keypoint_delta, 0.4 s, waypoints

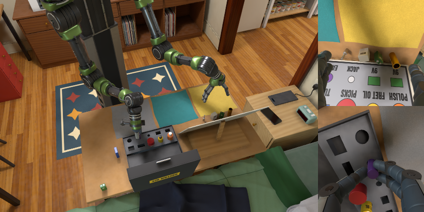R -158 1131 720, -1 100 3, -5 -3 100, 9, tips 0 -13 145, 12 12 146, -12 14 146. L 294 1061 927, 5 98 -20, 97 1 26, 126, tips 0 75 145, 12 -74 147, -12 -74 147. Base. Camera 1198, -3 77 63, 100 4 0

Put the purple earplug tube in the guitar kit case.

R500508499500500510501501492t500507497i500495498m500495498 L500500500
